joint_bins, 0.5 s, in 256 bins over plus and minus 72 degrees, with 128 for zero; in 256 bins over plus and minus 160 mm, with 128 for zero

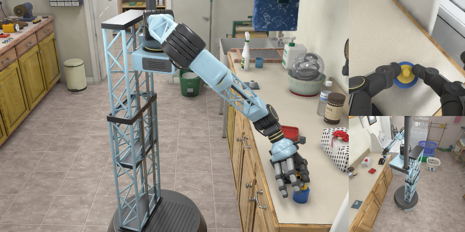R joints 62 81 47 108 24 -47 20, 759 -313 93, 62 -30 -73, -39 -92 4, 17, tips 0 -22 176, 30 97 175, 0 19 178, -30 97 175. Torso joints 840. Base. Camera 677 -1508 962, -30 83 -47, 94 33 -2

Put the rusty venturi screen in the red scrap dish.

128 119 132 140 134 126 127 99 128 115 128 128 143 118 128 142 128 128 143 118 128 128 128 128
